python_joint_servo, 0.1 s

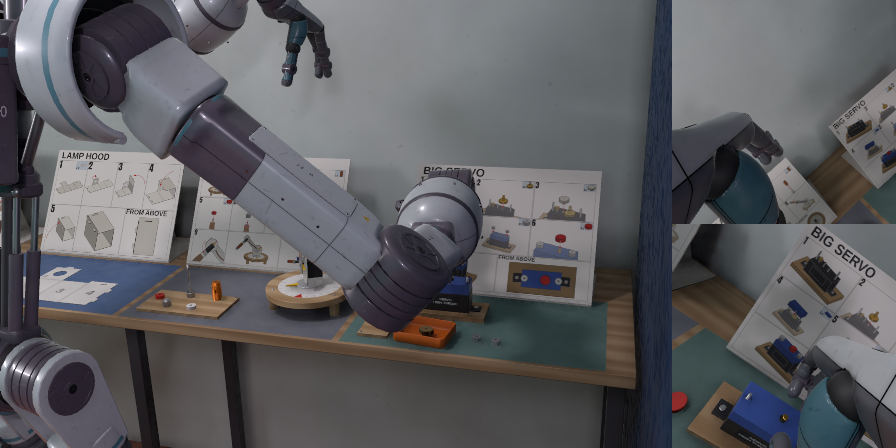R joints 27 48 -21 94 47 -57 5, 680 -407 86, 0 0 -100, 98 22 0, 29, tips 24 24 135, 24 92 136, 8 54 93. L joints 85 15 -58 109 43 -113 69, 637 -94 512, 0 0 -100, -100 0 0, 119, tips 21 14 152, 30 -130 154, 6 -130 154. Torso joints 553. Base. Camera -727 -1016 704, 80 51 -31, 52 -85 -5
right.servo_j([0.463, 0.831, -0.359, 1.648, 0.813, -0.988, 0.092])
right.gripper.move(0.029)
right.move_thumb(0.024, 0.024, 0.135)
right.move_index(0.024, 0.092, 0.136)
right.move_middle(0.008, 0.054, 0.093)
left.servo_j([1.490, 0.263, -1.011, 1.911, 0.756, -1.980, 1.208])
left.gripper.move(0.119)
left.move_thumb(0.021, 0.014, 0.152)
left.move_index(0.030, -0.130, 0.154)
left.move_middle(0.006, -0.130, 0.154)
torso.move(0.553)
base.move(0.000, 0.000, 0.000)

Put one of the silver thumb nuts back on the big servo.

right.servo_j([0.421, 0.889, -0.322, 1.680, 0.867, -0.981, 0.080])
right.gripper.move(0.017)
right.move_thumb(0.024, 0.033, 0.133)
right.move_index(0.025, 0.086, 0.135)
right.move_middle(0.009, 0.054, 0.093)
left.servo_j([1.490, 0.262, -1.012, 1.911, 0.756, -1.981, 1.209])
